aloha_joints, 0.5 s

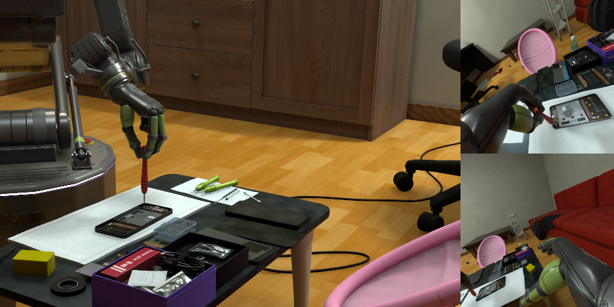R joints 30 38 -24 82 101 -42 1, 579 -169 519, 6 86 -50, 97 6 22, 96, tips 15 -12 123, 21 106 124, 4 106 125, -13 107 122, -28 104 102. L joints 19 12 -20 97 -23 -96 75, 514 262 390, 14 2 -99, -49 -87 -9, 0, tips 14 -40 124, 25 -55 125, 6 -54 125, -11 -43 56, -22 -42 51. Torso joints 13. Camera 1878 70 796, -93 25 -28, 26 97 2
[0.339, 0.205, -0.348, 1.701, -0.394, -1.679, 1.301, 0.00, 0.014, -0.040, 0.124, 0.025, -0.055, 0.125, 0.006, -0.054, 0.125, -0.011, -0.043, 0.056, -0.022, -0.042, 0.051, 0.517, 0.661, -0.428, 1.428, 1.760, -0.726, 0.016, 1.00, 0.015, -0.012, 0.123, 0.021, 0.106, 0.124, 0.004, 0.106, 0.125, -0.013, 0.107, 0.122, -0.028, 0.104, 0.102, 0.013]

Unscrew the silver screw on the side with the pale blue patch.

[0.496, 0.010, -0.281, 1.405, -0.636, -1.920, 1.652, 0.00, 0.016, -0.049, 0.120, 0.022, -0.050, 0.123, 0.006, -0.050, 0.123, -0.011, -0.044, 0.056, -0.022, -0.042, 0.051, 0.516, 0.660, -0.427, 1.427, 1.760, -0.726, 0.014, 1.00, 0.015, -0.012, 0.123, 0.021, 0.106, 0.124, 0.004, 0.106, 0.125, -0.013, 0.107, 0.122, -0.028, 0.104, 0.102, 0.014]
